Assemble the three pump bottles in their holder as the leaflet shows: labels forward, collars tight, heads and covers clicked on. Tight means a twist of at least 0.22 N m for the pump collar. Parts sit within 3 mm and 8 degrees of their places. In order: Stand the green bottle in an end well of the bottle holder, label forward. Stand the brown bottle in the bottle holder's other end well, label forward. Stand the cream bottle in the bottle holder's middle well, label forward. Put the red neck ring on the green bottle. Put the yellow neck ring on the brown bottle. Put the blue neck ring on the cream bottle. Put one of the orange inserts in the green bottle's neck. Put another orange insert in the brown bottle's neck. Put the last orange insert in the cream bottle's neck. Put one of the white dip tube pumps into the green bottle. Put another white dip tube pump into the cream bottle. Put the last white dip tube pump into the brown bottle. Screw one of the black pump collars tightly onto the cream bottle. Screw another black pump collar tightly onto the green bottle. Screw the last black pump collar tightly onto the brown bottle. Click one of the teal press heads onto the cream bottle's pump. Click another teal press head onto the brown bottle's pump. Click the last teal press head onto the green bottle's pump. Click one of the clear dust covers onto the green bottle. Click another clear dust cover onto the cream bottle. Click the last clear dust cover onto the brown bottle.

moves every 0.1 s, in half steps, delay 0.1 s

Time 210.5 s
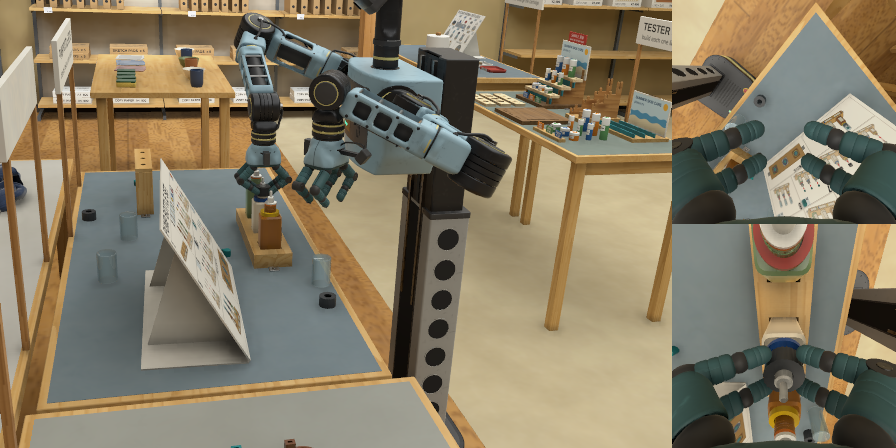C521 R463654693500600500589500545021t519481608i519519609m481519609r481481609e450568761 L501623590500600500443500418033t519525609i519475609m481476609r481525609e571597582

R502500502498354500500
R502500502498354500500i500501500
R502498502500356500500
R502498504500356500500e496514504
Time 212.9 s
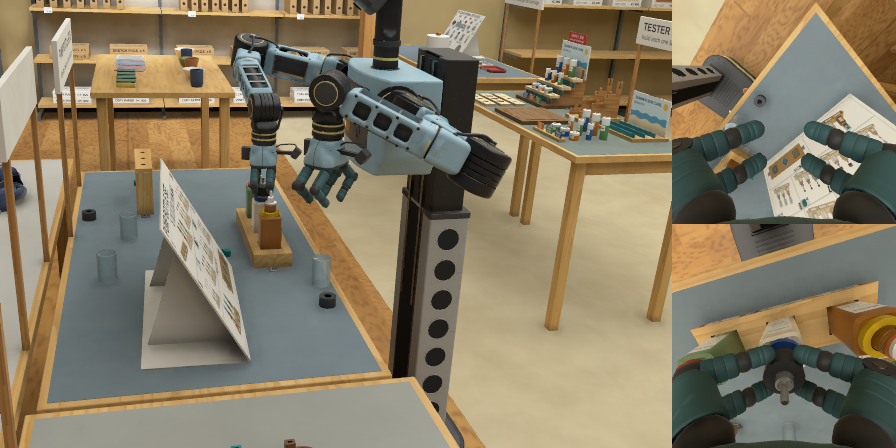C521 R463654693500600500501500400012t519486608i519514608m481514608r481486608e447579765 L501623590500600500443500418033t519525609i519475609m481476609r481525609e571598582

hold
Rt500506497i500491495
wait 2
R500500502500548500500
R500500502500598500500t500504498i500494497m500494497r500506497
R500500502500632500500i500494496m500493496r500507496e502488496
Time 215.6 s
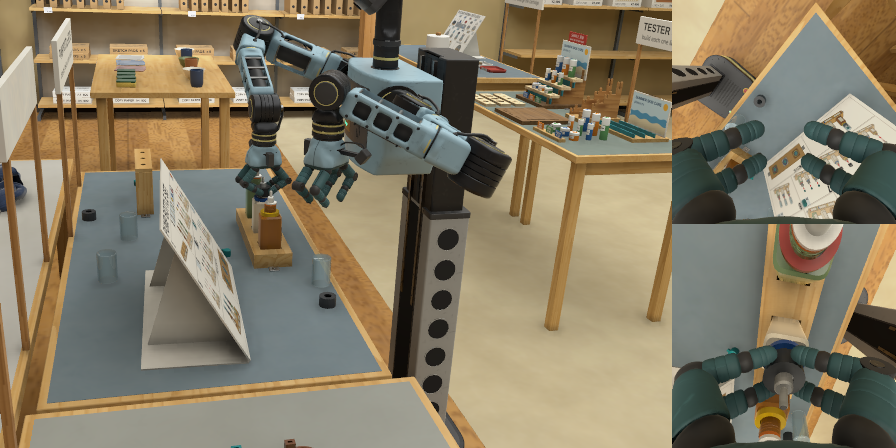C521 R463655693500600500598500521011t519487608i519514607m481514608r481486608e450566761 L501623590500600500443500418033t519525609i519475609m481476609r481525609e571597582

R502500502500600498500
R500500502500584500500
R500500502500574500500
R502500502500550500500
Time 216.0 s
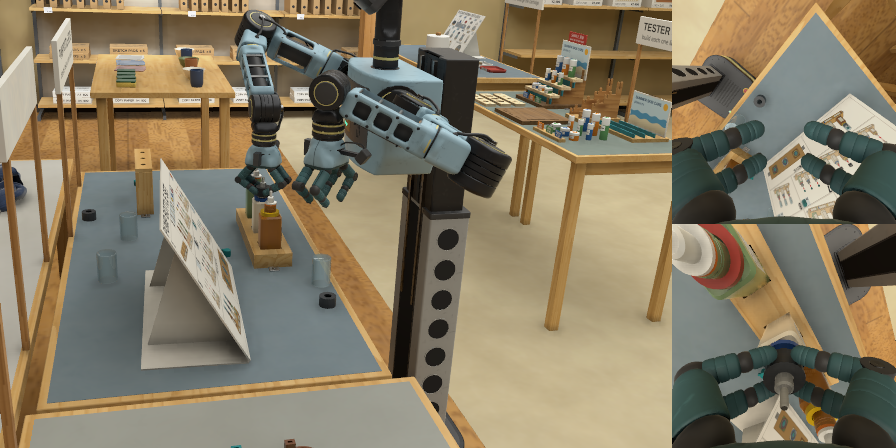C521 R463655693500600500592500462011t519487608i519514608m481514608r481487608e451564760 L501623590500600500443500418033t519525609i519475609m481476609r481525609e571597582

R502498502500526500500
hold
hold
hold
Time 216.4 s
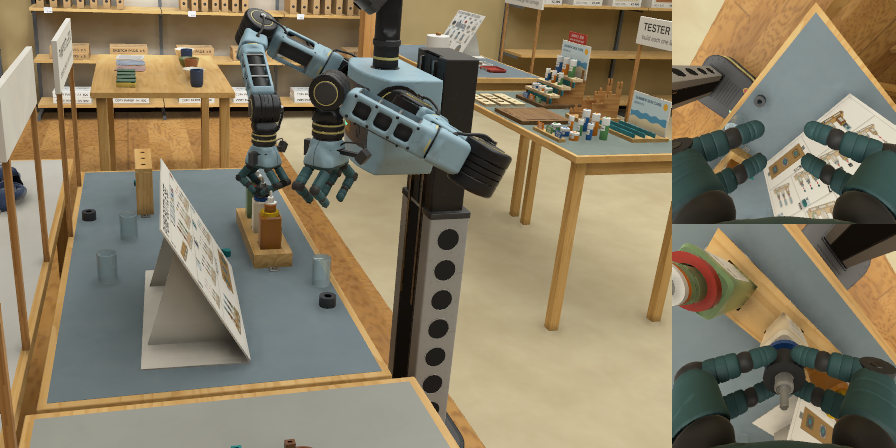C521 R463655693500600500585500448011t519487608i519514608m481514608r481486608e452563759 L501623590500600500443500418033t519525609i519475609m481476609r481525609e571597582

Rt500505498i500493496m500492495r500508495
Rt500502499i500498499m500497498r500503498
Rt500499500i500501500m500501500r500499500
Rt500497500i500503500m500503500r500497500
Rt500495500i500505500m500505500r500495500
Rt500493500i500507500m500507500r500492500
Rt500493500i500508500m500507500r500492500
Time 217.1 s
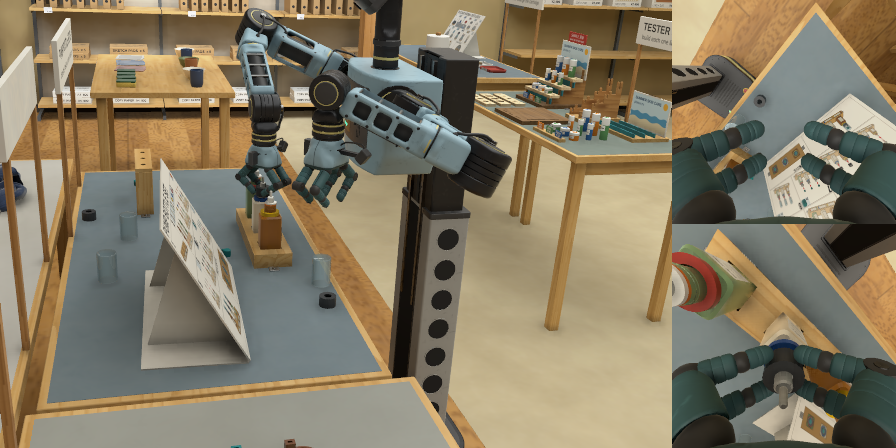C521 R463655693500600500585500447021t519481608i519518608m481519608r481482608e452563759 L501623590500600500443500418033t519525609i519475609m481476609r481525609e571597582

Rt500495501i500505501m500504501
Rt500499501i500502501r500498501
R502490502i500500501r500501501
R502476502t500500501r500500501
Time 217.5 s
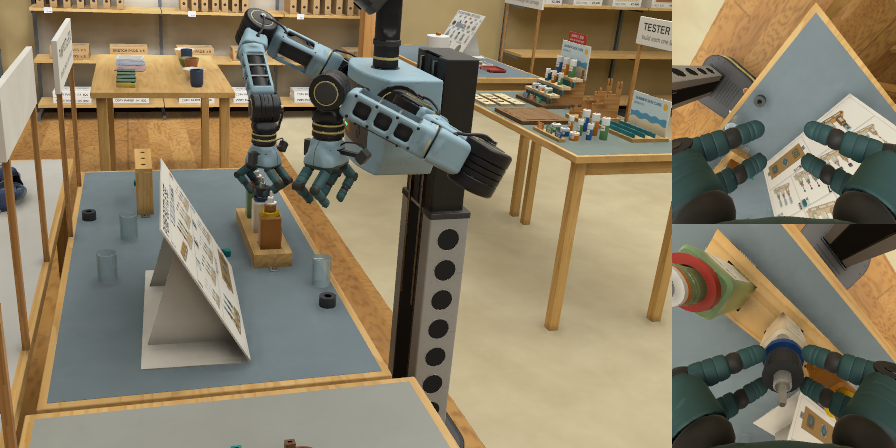C521 R463654693500600500585500447029t519477609i519523609m481523609r481477609e452563759 L501623590500600500443500418033t519525609i519475609m481476609r481525609e571597582

R502450502t500499500
R502428504
R500418502i500501500
R502422502
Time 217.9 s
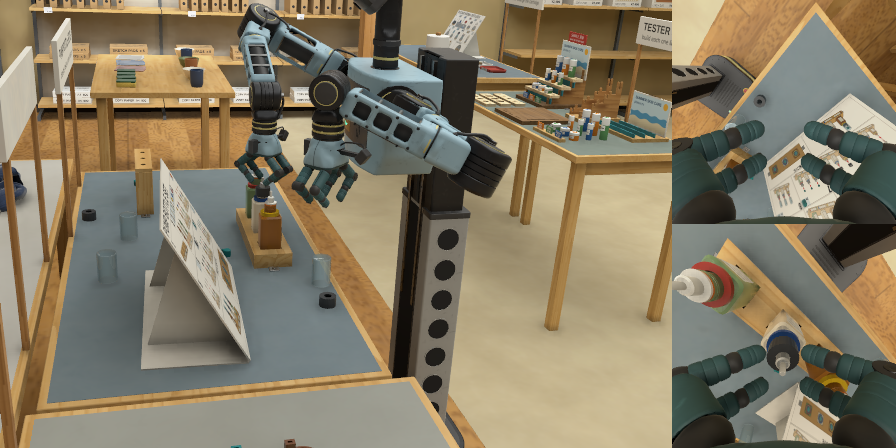C521 R463644693500600500585500447030t519476609i519523609m481523609r481477609e454559763 L501623590500600500443500418033t519525609i519475609m481476609r481525609e571597582

R500438502
R502456502
hold
R502490502
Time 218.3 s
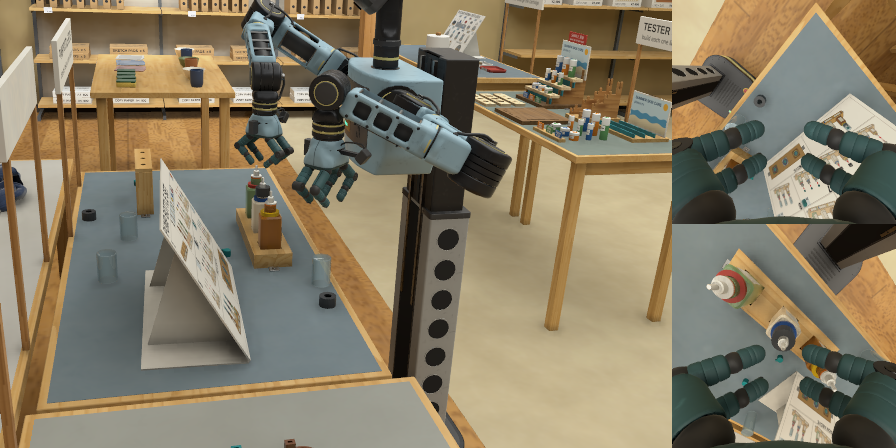C521 R463635693500600500585500447031t519476609i519523609m481523609r481477609e456556765 L501623590500600500443500418033t519525609i519475609m481476609r481525609e571597582

hold
hold
hold
B503499500
B513496500
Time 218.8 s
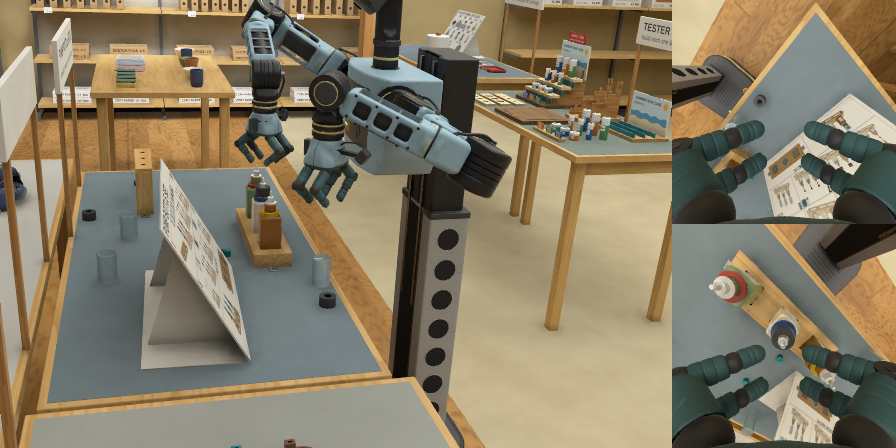C521 R463635693500600500585500447031t519476609i519523609m481523609r481477609e455556765 L501623590500600500443500418033t519525609i519475609m481476609r481525609e570597582

B525492500
B537488500
B545485500
B549483500
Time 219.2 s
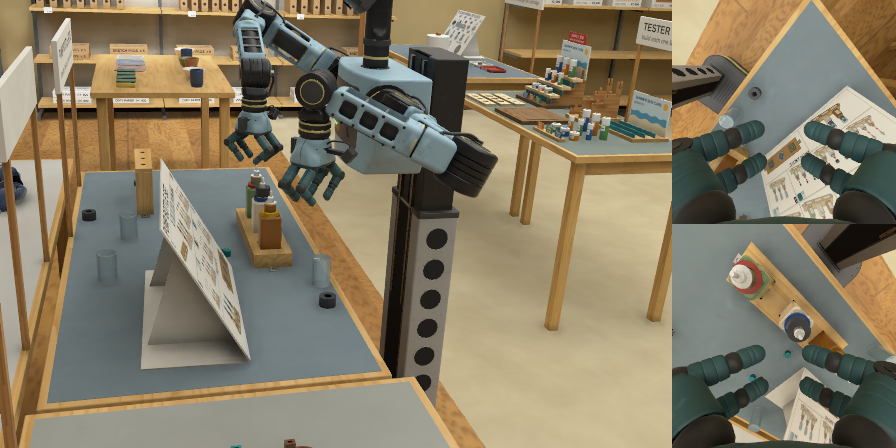C521 R451634694499600500585501447031t519476609i519523609m481523609r481477609e440556767 L489622591500600500443500418033t519525609i519475609m481476609r481525609e555597583

B549484500
B544486501
R506498500500500500500 B535488501
R508496502 B523492500
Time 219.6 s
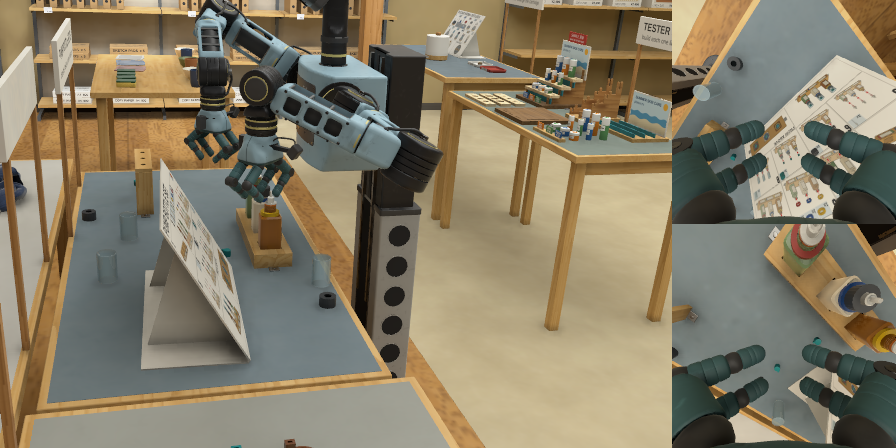C521 R428635695500600500585500447031t519476609i519523609m481523609r481477609e420556768 L466623592500600500443501418033t519525609i519475609m481476609r481525609e535598585

R508496504 B510497500
hold
hold
hold
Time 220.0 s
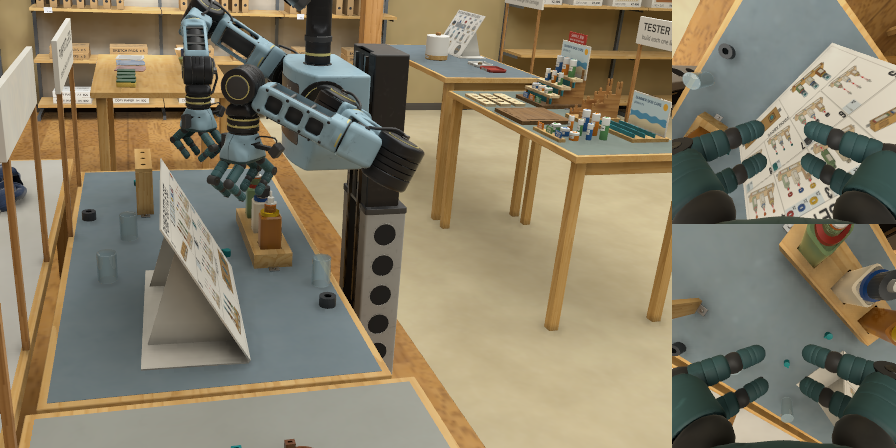C521 R425634696500600500585500447031t519476609i519523609m481523609r481477609e417556768 L463622593500600500443500418033t519525609i519475609m481476609r481525609e533598585

hold
hold
hold
hold
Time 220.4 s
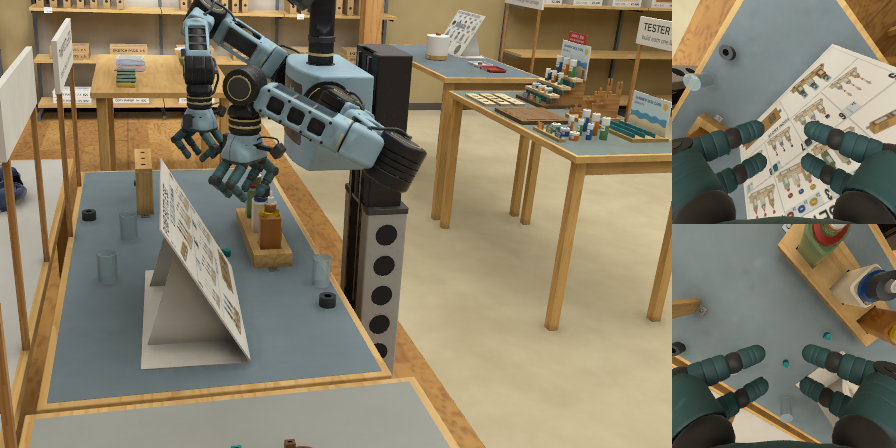C521 R424635695500600500585500447031t519476609i519523609m481523609r481477609e417557768 L462623593500600500443501418033t519525609i519475609m481476609r481525609e532597585

hold
hold
hold
R486504507500492500500
